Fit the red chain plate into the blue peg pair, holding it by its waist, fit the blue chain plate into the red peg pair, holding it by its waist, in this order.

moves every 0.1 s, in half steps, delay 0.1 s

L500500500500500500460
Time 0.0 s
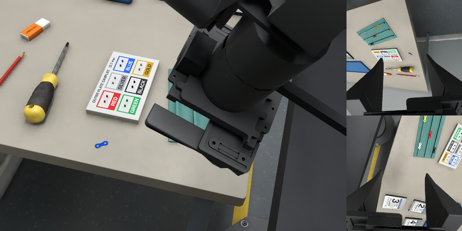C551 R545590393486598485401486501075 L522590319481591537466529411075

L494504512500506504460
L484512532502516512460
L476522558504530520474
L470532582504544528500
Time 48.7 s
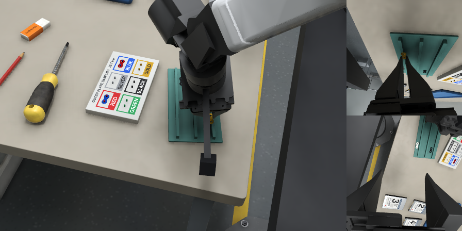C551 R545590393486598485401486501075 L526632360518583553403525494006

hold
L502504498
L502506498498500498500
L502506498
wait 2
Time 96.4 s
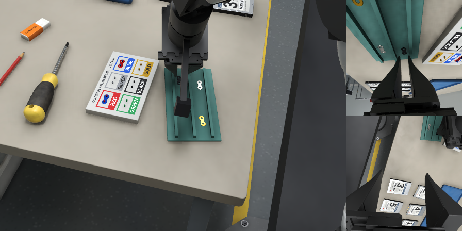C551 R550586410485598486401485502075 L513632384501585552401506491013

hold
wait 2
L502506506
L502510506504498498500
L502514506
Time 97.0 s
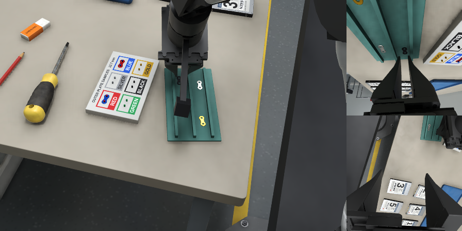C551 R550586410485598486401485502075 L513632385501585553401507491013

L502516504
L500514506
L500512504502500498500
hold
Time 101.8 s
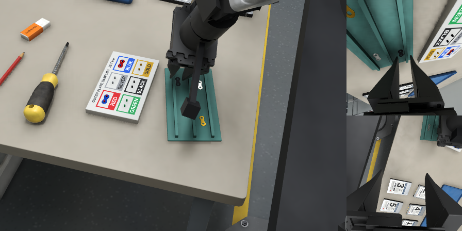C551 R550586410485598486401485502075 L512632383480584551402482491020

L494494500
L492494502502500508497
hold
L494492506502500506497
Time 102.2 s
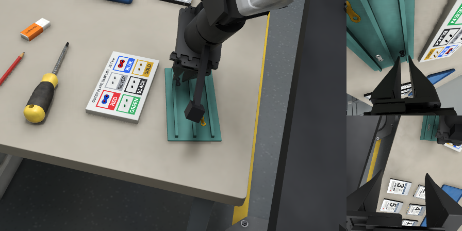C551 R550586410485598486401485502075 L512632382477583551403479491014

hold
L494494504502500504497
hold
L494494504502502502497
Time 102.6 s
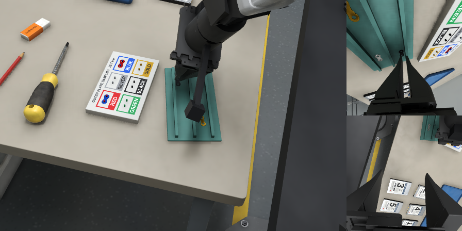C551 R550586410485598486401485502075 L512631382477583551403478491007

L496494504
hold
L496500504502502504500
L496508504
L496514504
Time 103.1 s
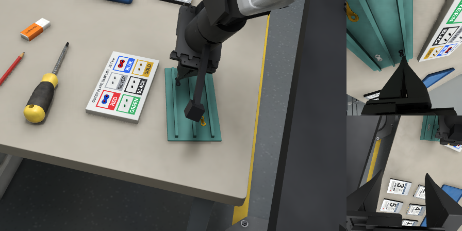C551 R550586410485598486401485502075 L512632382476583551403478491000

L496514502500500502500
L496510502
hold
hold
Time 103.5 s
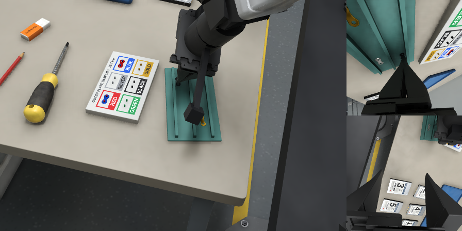C551 R550586410485598486401485502075 L512633382476583551403478491000

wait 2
L494502506502502502500
L494502508504502500500
L498504508
L504506508502504498500
hold
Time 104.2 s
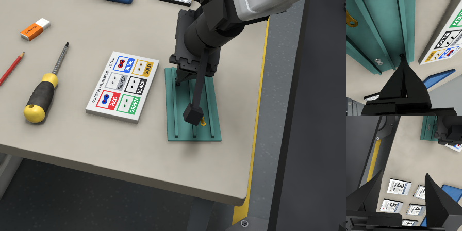C551 R550586410485598486401485502075 L512634382477583551403478491000

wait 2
L502504502
L502506502
L508506502
L512504502
L516504502
L516504502
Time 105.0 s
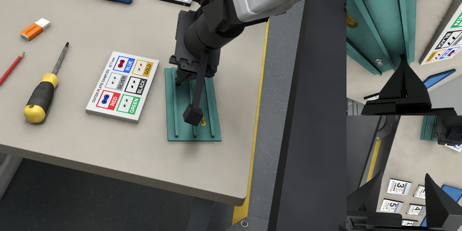C551 R550586410485598486401485501075 L513634383477582552403478491000

L516504502
L514504500
L514504500
hold
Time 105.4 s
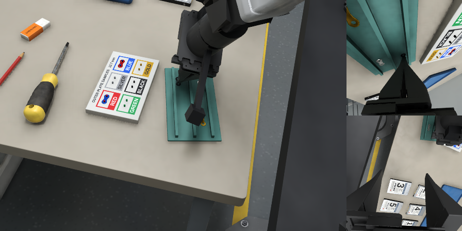C551 R550586410485598486401485501075 L513634383476582552403477492000

hold
L516502500
L518502500
L520502500
hold
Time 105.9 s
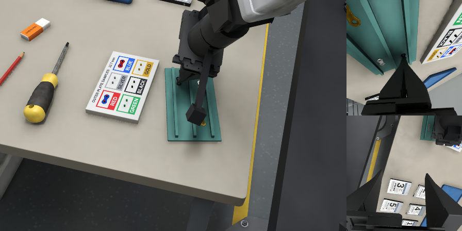C551 R550586410485598486401485501075 L514634383476582552403476492000

hold
hold
hold
L504496488498498492500
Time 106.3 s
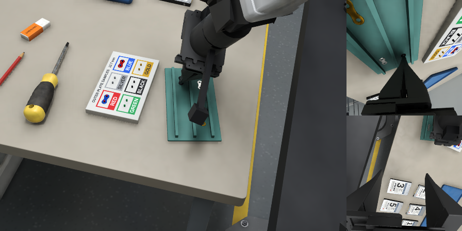C551 R550586410485598486401485501075 L515634383476582552403477492000

L498490482494494488500
L500490482494494474500
L504492488494496464500
L508496496498498456500
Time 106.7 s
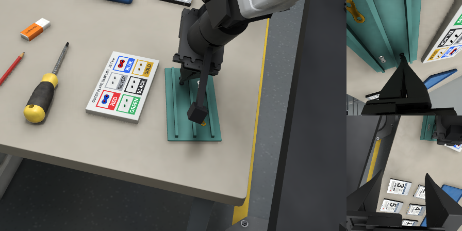C551 R550586410485598486401485501075 L512632382480584551402482490000

L516502500500500454500
L520504504502502460500
L518502506502502466500
L516502504502502476500
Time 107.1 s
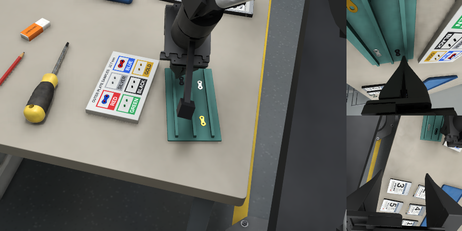C551 R550586410485598486401485501075 L512632384493585552401499489000

hold
L514504498
hold
hold
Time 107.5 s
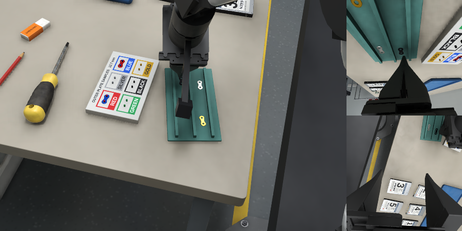C551 R550586410485598486401485501075 L513632384498585553401504490000

hold
hold
L514496502502500500513
L524492502502500502500
L536490500
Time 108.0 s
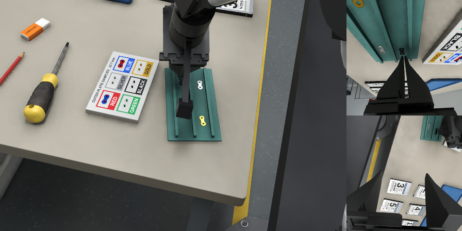C551 R550586410485598486401485501075 L515632384499585553401505491013

L542488500
L536490500502498502500
L528494498
L514494500
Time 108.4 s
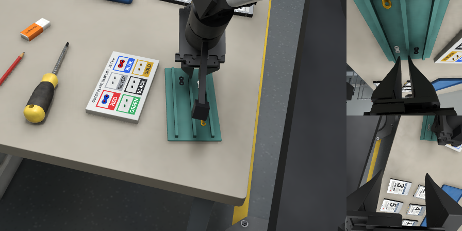C551 R550586410485598486401485501075 L521631383500585553400505492013

hold
hold
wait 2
L498504504
L498512504500496500500
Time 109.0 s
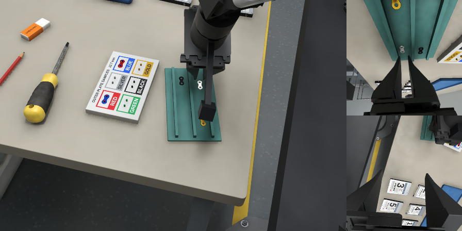C551 R550586410485598486401485501075 L522631383500585553400505492013

L498518504
L498520504
L498518502
L498514502500498500500
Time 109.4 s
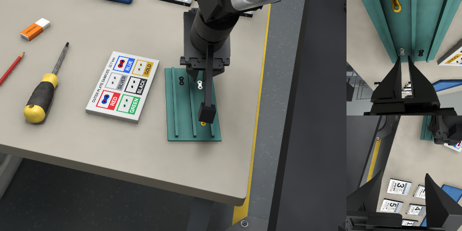C551 R550586410485598486401485501075 L522633383500585552401505491013

L498510502
L498506502
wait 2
L500504502500498502494
hold
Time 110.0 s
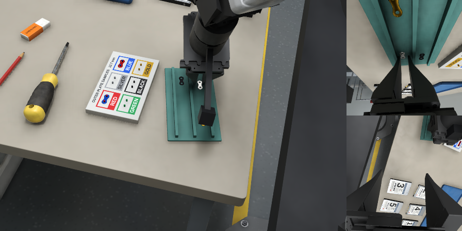C551 R550586410485598486401485501075 L522634383500585552401505491013

hold
L500504500500498500500
hold
hold
L500504500500498500497
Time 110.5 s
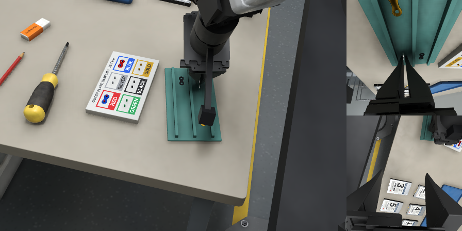C551 R550586410485598486401485501075 L522634383499585552401505491004

hold
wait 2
L494492508502500512500
L490482514504500526500
L488480514504500538500
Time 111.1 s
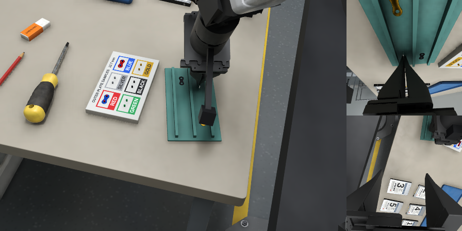C551 R550586410485598486401485501075 L523634383497585552400502491001

L486482514504500548500
L482488508502498550500
L480492504500496548500
L478492500500496540500
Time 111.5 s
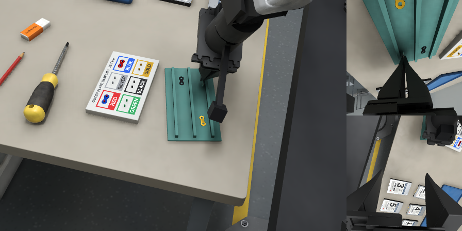C551 R550586410485598486401485501075 L524633384482584552402484492001

L478492500498496532500
L480490500500496524500
hold
L488494500
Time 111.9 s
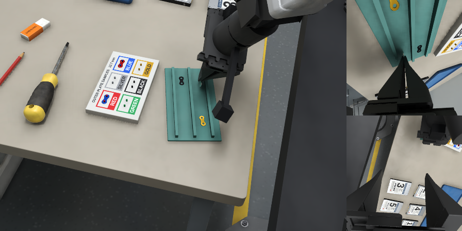C551 R550586410485598486401485501075 L522633383472582550404472491001

hold
hold
hold
L494500504
L494506502502500506500
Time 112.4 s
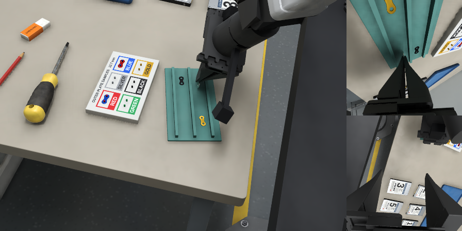C551 R550586410485598486401485501075 L522633383470581550405471490001

L494508500
hold
hold
hold
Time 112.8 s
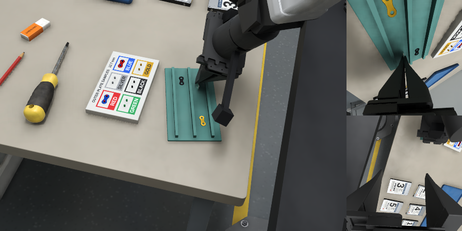C551 R550586410485598486401485501075 L521634383469581550405470490001

hold
hold
L498500496498502502510
L502498492496500500509
L506492490496500490500
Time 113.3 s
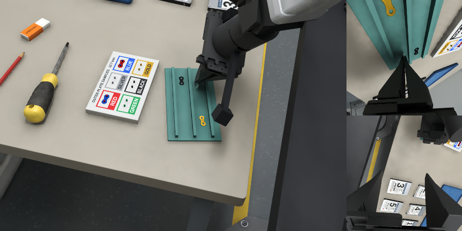C551 R550586410485598486401485501075 L521634383469581550405469490010

L510488488498500478500
L512488488498500462500
L514496490500500452500
L518500492500502446500
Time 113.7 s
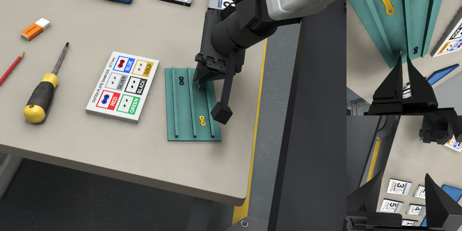C551 R550586410485598486401485501075 L520632382474583550403477489009

L522502494502504446500
L522502498504504452500
L520502502504506462500
L520500502
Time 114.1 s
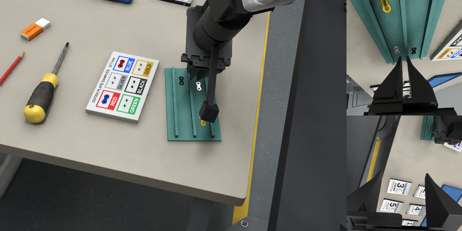C551 R550586410485598486401485501075 L520631382492585552401497489009

L518500502502504482500
hold
hold
hold
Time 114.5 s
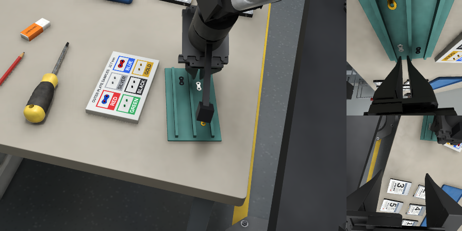C551 R550586410485598486401485501075 L521631383499584554401505491009

hold
hold
L500500500502496500500
L496498500506492502500
L496506498
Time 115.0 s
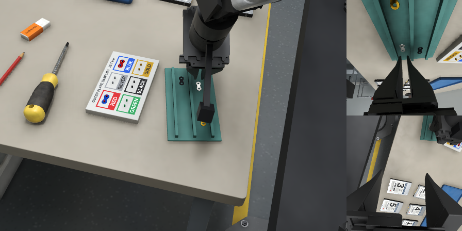C551 R550586410485598486401485501075 L522631382500584554401506491009

L494512500504492502500
L494514504
L494516504
L496516502
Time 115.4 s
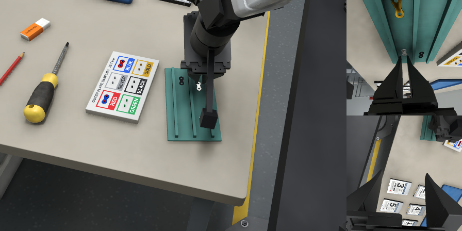C551 R550586410485598486401485501075 L522633382499584555401506489009

L496514500500496500500
L496508502
hold
hold
L496506502500498500503
